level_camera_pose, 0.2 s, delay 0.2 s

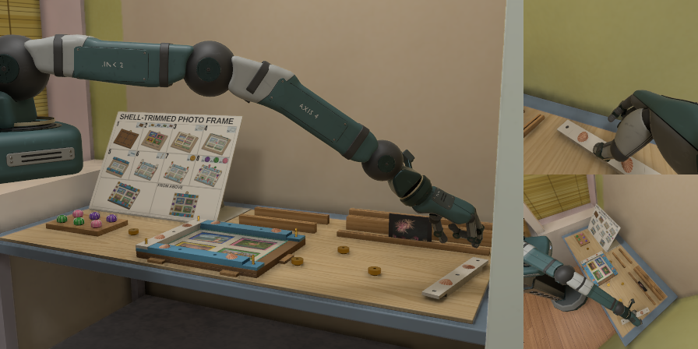R 382 363 1160, 30 84 45, 83 0 -55, 29, tips 15 16 124, 15 77 126, 6 43 74. Base. Camera 1259, 0 19 98, 100 1 0
R596591540530584545583500445029t500500500i500500500m500500500 B500500500

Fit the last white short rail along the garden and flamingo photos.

R596597540
